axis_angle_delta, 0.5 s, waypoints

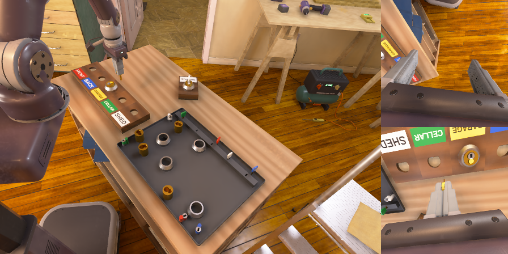R 466 -303 965, -1 -1 -100, 80 59 -1, 5. L 346 59 1100, 0 0 -100, 0 100 0, 94. Base. Camera -358 -466 1555, 64 -13 -76, -11 -99 7

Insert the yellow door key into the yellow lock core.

right position: 3.8 6.3 -3.3; rotation: 0.56 -0.34 -0.76 0.7; gripper: 0.0
left position: 0.0 0.1 0.0; rotation: -0.91 -0.40 0.03 0.1
